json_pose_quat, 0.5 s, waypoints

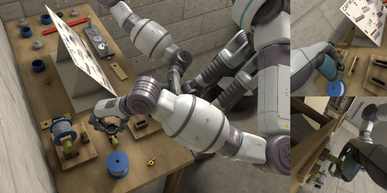R 505 214 100, 98 18 -2, -17 98 4, 8, tips 24 37 133, 27 76 135, 9 55 79. L 685 299 136, -1 0 -100, -85 53 1, 41, tips 22 -26 153, 30 -87 155, 6 -87 154. Base. Camera 780 831 933, -24 -60 -76, -94 34 3
{"right": {"position": [0.505, 0.214, 0.100], "rotation": [0.697, -0.049, 0.712, 0.076], "gripper": 0.008, "thumb": [0.024, 0.037, 0.133], "index": [0.027, 0.076, 0.135], "middle": [0.009, 0.055, 0.079]}, "left": {"position": [0.685, 0.299, 0.136], "rotation": [0.002, 0.483, -0.875, -0.003], "gripper": 0.041, "thumb": [0.022, -0.026, 0.153], "index": [0.030, -0.087, 0.155], "middle": [0.006, -0.087, 0.154]}, "base": [0.000, 0.000, 0.000]}

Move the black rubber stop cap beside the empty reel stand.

{"right": {"position": [0.505, 0.214, 0.093], "gripper": 0.000, "thumb": [0.024, 0.042, 0.132], "index": [0.028, 0.069, 0.131]}, "left": {"gripper": 0.026, "thumb": [0.022, -0.037, 0.151], "index": [0.030, -0.079, 0.153], "middle": [0.006, -0.083, 0.153]}}
